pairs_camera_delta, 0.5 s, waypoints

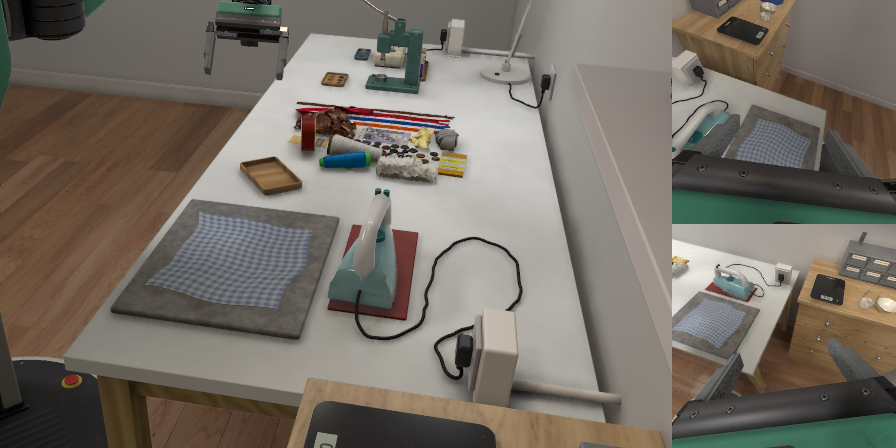R -482 -101 788, 77 50 39, 26 31 -91, 110. L -156 -264 1202, -5 92 -38, -100 -7 -5, 110. Camera 759, 4 -86 -50

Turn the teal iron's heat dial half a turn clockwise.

R: position x=+2 y=-27 z=-15 | L: position x=+0 y=+0 z=+0 rotation rx=+0.1 ry=+0.0 rz=+0.0
